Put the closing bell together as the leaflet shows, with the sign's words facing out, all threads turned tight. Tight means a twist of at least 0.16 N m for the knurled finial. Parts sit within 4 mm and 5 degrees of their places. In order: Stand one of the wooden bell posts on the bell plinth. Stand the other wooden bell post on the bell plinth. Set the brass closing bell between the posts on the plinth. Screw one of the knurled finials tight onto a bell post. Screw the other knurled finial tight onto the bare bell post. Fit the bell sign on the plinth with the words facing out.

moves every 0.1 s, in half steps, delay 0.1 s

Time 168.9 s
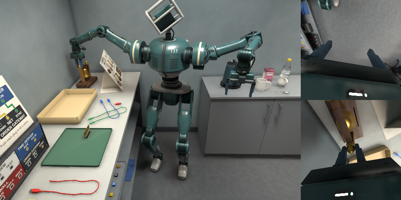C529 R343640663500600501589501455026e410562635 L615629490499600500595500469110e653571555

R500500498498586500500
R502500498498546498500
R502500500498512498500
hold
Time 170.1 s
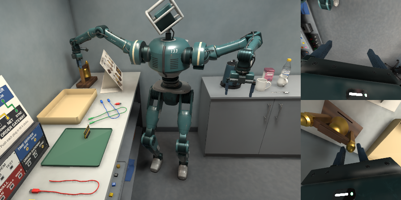C529 R343640662500600501572501431035e410562635 L615629490499600500595500469110e653571555

R502500502502400500500
R500498500502400500500
R500500500502400500500
R500500502502400500500
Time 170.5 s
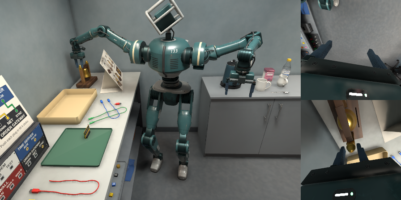C529 R343640662500600501600500500035e412563640 L615629490499600500595500469110e653571555

R500500502502400500500
R500500500502400500500
R502500500500400500500
R500500500500400500500
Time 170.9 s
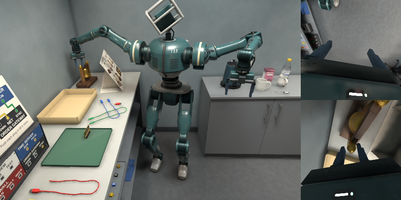C529 R343640663500600501572499569035e414565644 L615629490499600500595500469110e653571555

R500500500502398500500
R502502500502400500500
R500500500500400500500
R500500500500400500500
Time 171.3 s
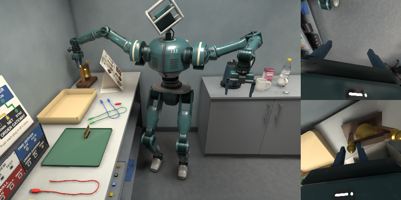C529 R344640663500600501504499600035e415567647 L615629490499600500595500469110e653571555

R500502500502398500500
R500500500502400502500
R500500500500400500500
R502500502500400500500
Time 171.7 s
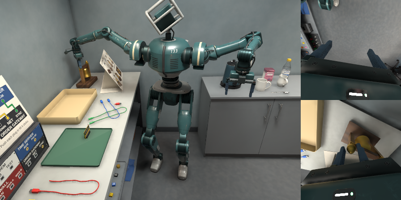C529 R343640662500600501433499575035e416570650 L615629490499600500595500469110e653571555

R500500500500398500500
R500500500502400500500
R500500500502400500500
R502500500500398500500
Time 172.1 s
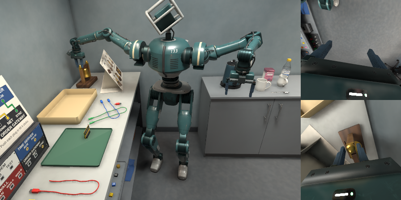C529 R343640662500600502400500507035e417572652 L615629490499600500595500469110e653571555

R500500500500402500500
R500502500500400500500
R500502500500400500486
R500500500500432500500
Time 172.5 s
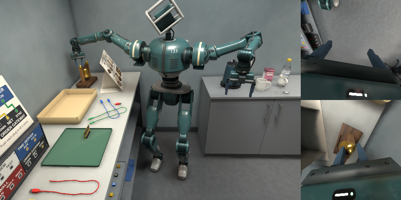C529 R343640663500600501423501437035e417575654 L615629490499600500595500469110e653571555

hold
R500500500500530500500
R500500500500576500500
R500500500500598500493
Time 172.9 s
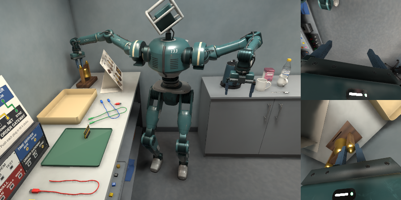C529 R343640663500600501425501434026e417574654 L615629490499600500595500469110e653571555

R500500500500602500504
R500500500500602500500e498492496
R500500500498602500500
R500500500498602500500
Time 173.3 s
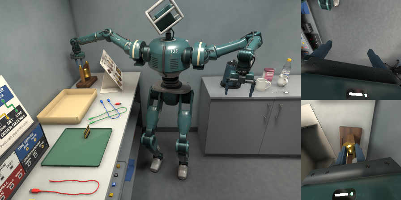C529 R343640663500600502400500505026e417572652 L615629490499600500595500469110e653571555

R500500500498602500500
R500498498498602498500
R500498498498600498500
R500498500500602500500
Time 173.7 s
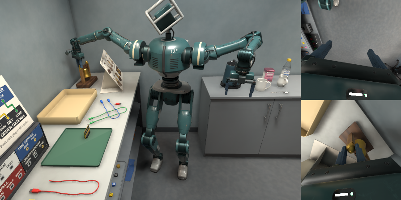C529 R343640663500600501432499573026e416569650 L615629490500600500595500469110e653571555

R500498498500602500500
R500498498498600500500
R500498498498600500500
R500498500498600500500
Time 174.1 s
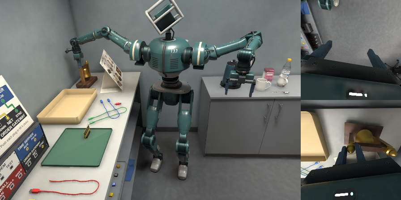C529 R343640663500600502502498600026e415566646 L615629490500600500595500469110e653571555

R500498498498600500500
R500498498498602500500
R500498498496602500500
R498498498496600500500
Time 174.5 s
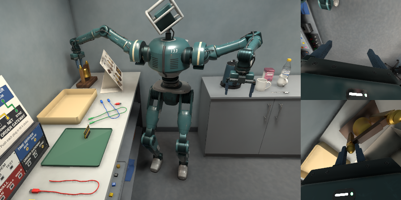C529 R344641663500600502571499571026e413564643 L615629490499600500595500469110e653571555

R498498498498602500500
R500498498498602500500
R500498500498600502500
R500498500498600500500
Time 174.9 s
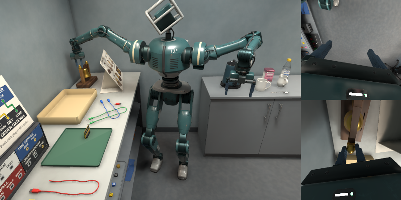C529 R343641662500600501600500501026e411563638 L615629490500600500595500469110e653571555

R498498500498600500500
R500498498500602500500
R500498498500598500500e494498486
R500498500498566500500
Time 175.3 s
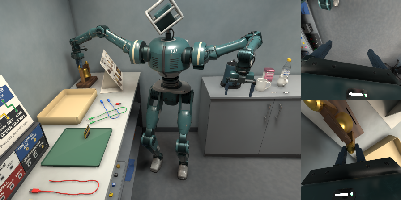C529 R343641663500600502573502431026e410562634 L615629490500600500595500469110e653571555

R500498500498526500500
hold
hold
hold
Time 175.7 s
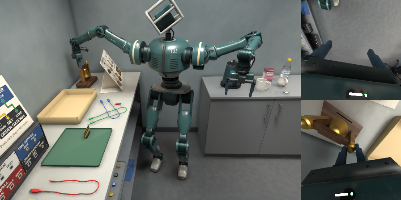C529 R343641663499600502557502418026e410562634 L615629490500600500595500469110e653571555

hold
hold
R502496498
hold
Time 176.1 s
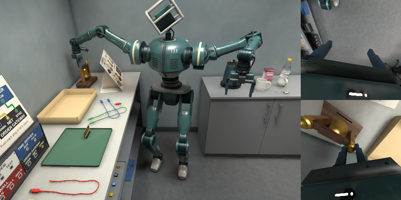C529 R343641663499600502557502418026e410562634 L615629490500600500595500469110e653571555

hold
hold
hold
hold
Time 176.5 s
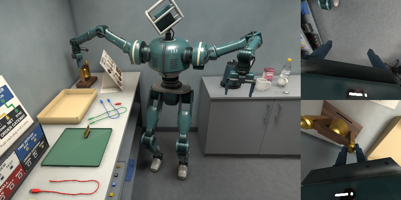C529 R343641662499600502557502418026e410562634 L615629490500600500595500469110e653571555

R502496500498500500510
R502496500500492500509
R502496500500456498500
R502502500500418498500
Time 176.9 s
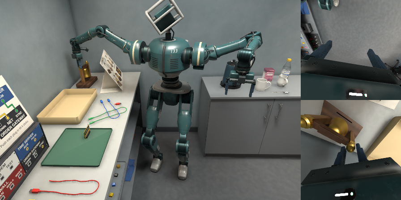C529 R344640663499600502563502422035e410562635 L615629490499600500595500469110e653571555

R500504500502402500500
R500500500502400500500
R500498500502400500500
R500500500502400500500
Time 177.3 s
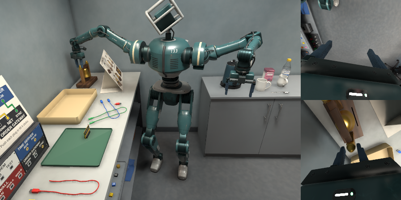C529 R343640662500600501599500485035e412563639 L615629490499600500595500469110e653571555

R500500500500400500500
R502500500500400500500
R502500500502398500500
R500500500502398500500
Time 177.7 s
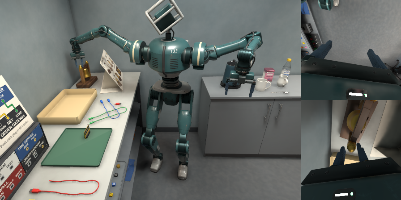C529 R344640662500600501582499558035e414565643 L615629490499600500595500469110e653571555

R500500500500400500500
R500500500500400500500
R500500502502400502500
R500500500502398502500
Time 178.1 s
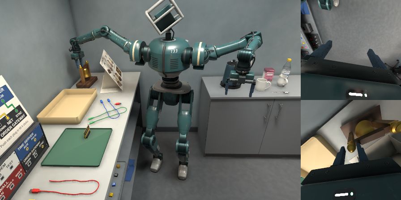C529 R343640662500600501520499598035e415567647 L615629490499600500595500469110e653571555

R500500500500398500500
R500500502500400500500
R500500500502400500500
R502500500502398500500
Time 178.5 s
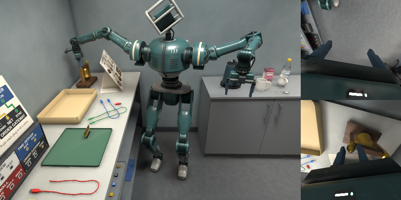C529 R343640663500600501446499584035e416569650 L615629490499600500595500469110e653571555

R502500500502398500500
R500500500500400500500
R500500500500400500500
R500502500500398500500
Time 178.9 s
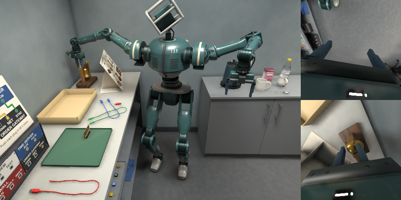C529 R343640662500600501403500523035e417572652 L615629490499600500595500469110e653571555

R500502500502398500500
R500500500502400500500
R502500500500400500500
R500500500500408500486
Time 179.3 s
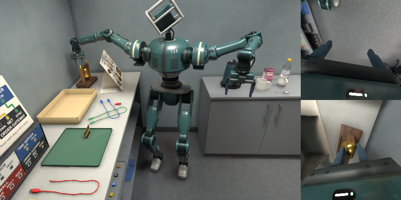C529 R344640662500600501414501449035e418574654 L615629490499600500595500469110e653571555

R500500500500440500500
R500500500500484500500
R500500500500540500500
R500500500500582500500
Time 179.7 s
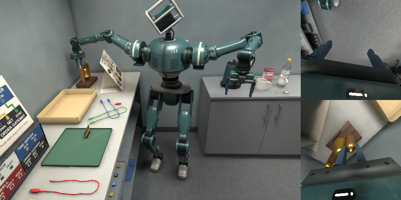C529 R343640662500600501434501425027e418575654 L615629490499600500595500469110e653571555

R500500500500600500493
R500500500498602500504
R500500500498602500500e498494496
R500500500500600498500
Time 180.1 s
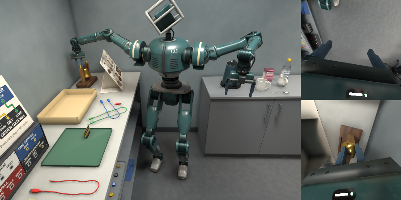C529 R343640662500600501401500489026e417572653 L615629490499600500595500469110e653571555

R500500500500602498500
R500500500498602500500
R502500500498600500500
R502500500498602498500
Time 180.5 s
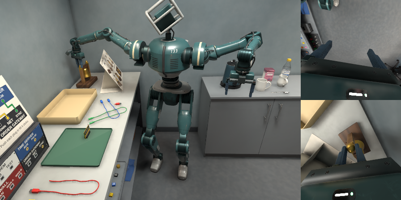C529 R343640663499600501421498562026e417570651 L615629490499600500595500469110e653571555

R500500498498602498500
R500500498498602500500
R500500498498602500500
R500500498498602500500
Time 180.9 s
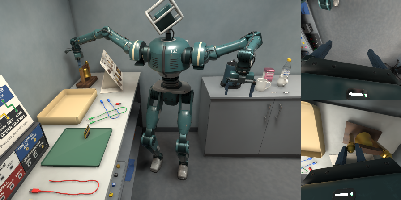C529 R344640663499600502487498599026e415567647 L615629490499600500595500469110e653571555

R500498498498600500500
R500498498496600500500
R500498498496602500500
R498498498498602500500
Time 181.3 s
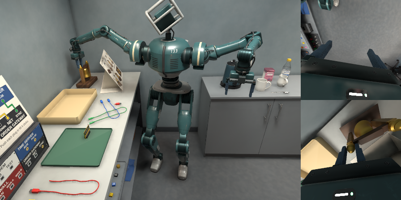C529 R344640663500600502559499581026e414565643 L615629490499600500595500469110e653571555

R498498498498602500500
R498498498498602502500
R498498500498600502500e496492490
R500498500498602500500
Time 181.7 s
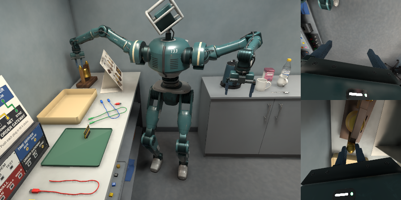C529 R344640662500600501599500516026e412563640 L615629490499600500595500469110e653571555

R500498498498600500500
R500498498500600500500
R500498500498600500500
R500500500498594500500
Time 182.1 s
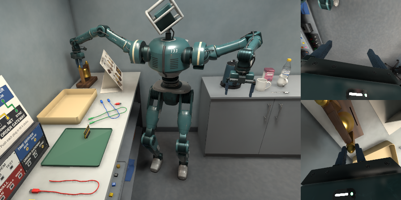C529 R343640662499600502582501443026e410562636 L615629490500600500595500469110e653571555

R502498498498558498500
R502498498498520498500
hold
hold
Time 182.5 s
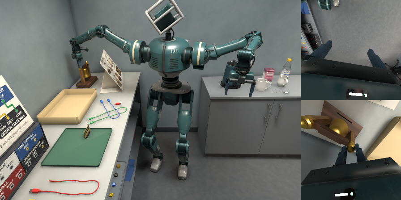C529 R343640663500600502557502418026e410562634 L615629490500600500595500469110e653571555

R500500498500500500510
R500500498500492500509
R502498500500454500500
R502498502500414500500
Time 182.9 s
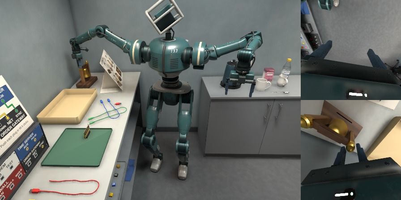C529 R343640662500600502563502423035e410562635 L615629490499600500595500469110e653571555

R500500500502396500500
R500500500502394500500
R500500500502392500500
R500500502502400500486
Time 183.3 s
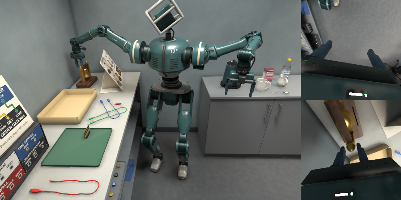C529 R344640662500600501599500489035e412563639 L615629490499600500595500469110e653571555

R500500500502436500500
R500500500500484500500
R500500500498534500500
R500500500498572500500
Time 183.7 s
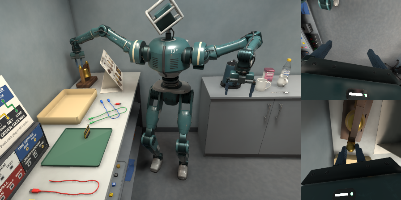C529 R344640663500600501598500522026e412563640 L615629490499600500595500469110e653571555

R500500498500588500494
R500500498500584498500
R500500500498552500500
R500500500500518500500
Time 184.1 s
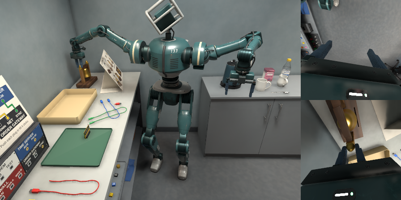C529 R343640662500600501593501464026e411562637 L615629490499600500595500469110e653571555

R500500500500504500500
hold
R500500500500502500515
hold
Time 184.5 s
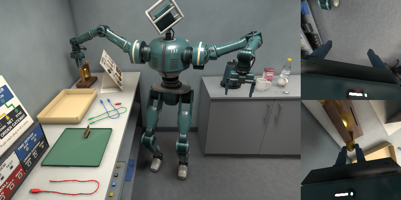C529 R343640662500600501592501462026e411562637 L615629490499600500595500469110e653571555

hold
hold
R500498500
R500484500
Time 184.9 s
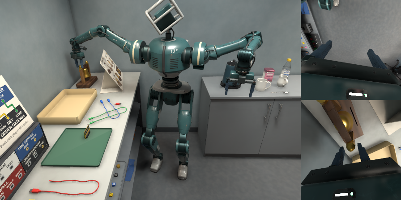C529 R343640662500600501592501461041e411562637 L615629490499600500595500469110e653571555

R500466500
R502450500
R506444492502500498484
R516456468510498496500e518458478
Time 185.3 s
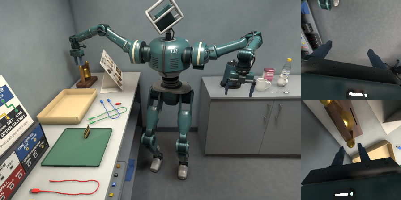C529 R344632662500600502592501461041e413558635 L615629490499600500595500469110e653571555

R526478446516498494500e520446460
R526496440514498496500
R522506448510498496500
R516508464506498498500
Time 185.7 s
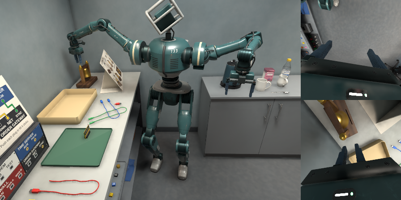C529 R349628651503599512593502462025e416548627 L615629490500600500595500469110e653571555

R510502478
R506500488
hold
hold
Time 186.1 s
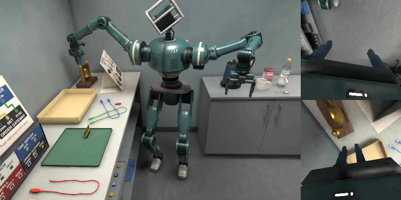C529 R351628647503599514593502463025e417546625 L615629490499600500595500469110e653571555

hold
hold
hold
hold
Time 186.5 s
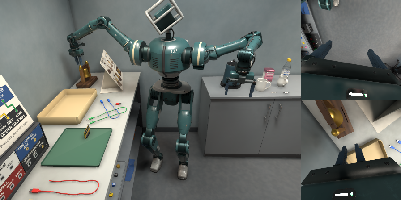C529 R351628647503599514593502463025e417546625 L615629490499600500595500469110e653571555

hold
R498502500
hold
R500500500
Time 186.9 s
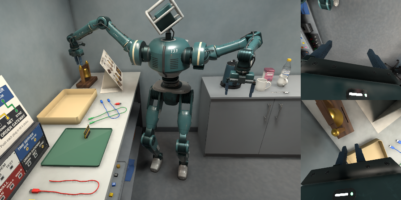C529 R350629647503599513593502463025e417546625 L615629490499600500595500469110e653571555

hold
hold
hold
B503503500
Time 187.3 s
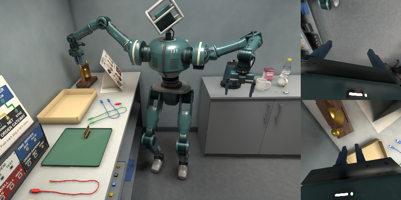C529 R350628647503599513593502463025e417546625 L615629490499600500595500469110e653571555

B509509500
B515514500
B516515500
B510510500
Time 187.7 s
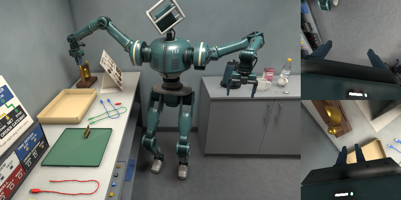C529 R353628641503599513593502463025e420546618 L618629484499600500595500469110e656571549

B507505500
B512506500
B518509500
B516509500
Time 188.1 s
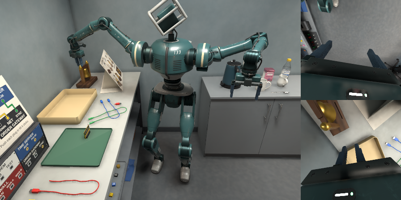C529 R354629636503599513593502463025e421546612 L619628479500600499595500469110e657571543

B510505503
B511504514
B517506524
B518506524
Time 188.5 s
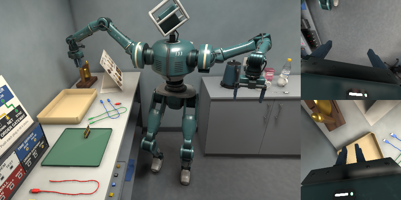C529 R354629625503599513594502466025e421546601 L623628475500600499596500471110e659571541

B511503513
B510502512
B516502520
B520502525
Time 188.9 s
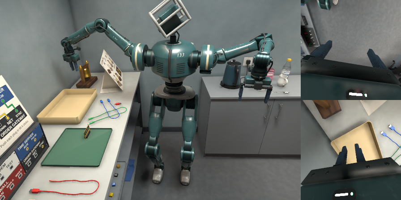C529 R352629609502599513596502471025e420546589 L628628474500600499597500476110e661571541

B514501516
B511500511
B515499517
B520498524
